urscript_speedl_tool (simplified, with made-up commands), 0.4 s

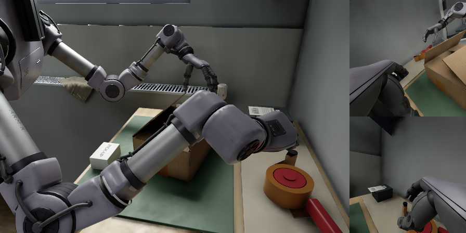R 207 291 487, 15 75 64, 90 -38 24, 48, tips 15 15 124, 23 78 125, 5 79 125, -14 79 122, -35 79 109. L 89 303 876, 3 94 -33, -82 21 54, 96, tips 15 12 123, 26 -105 124, 5 -106 125, -16 -106 122, -39 -101 104. Base. Camera 1182, 0 44 90, 100 0 0

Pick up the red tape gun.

right: speedl(in_tool([-0.098, 0.051, -0.007, 0.12, 0.05, 0.27]), a=5)
right: rq_move(126)
right: set_thumb([0.000, 0.000, 0.000])
right: set_index([0.000, 0.000, 0.000])
right: set_middle([0.000, 0.000, 0.000])
right: set_ring([0.000, 0.000, 0.000])
right: set_little([0.000, 0.000, 0.000])
left: speedl(in_tool([0.000, 0.000, 0.000, 0.00, 0.00, 0.00]), a=5)
left: rq_move(0)
left: set_thumb([0.000, 0.000, 0.000])
left: set_index([0.000, 0.000, 0.000])
left: set_middle([0.000, 0.000, 0.000])
left: set_ring([0.000, 0.000, 0.000])
left: set_little([0.000, 0.000, 0.000])
set_base([0.000, 0.000, 0.000])
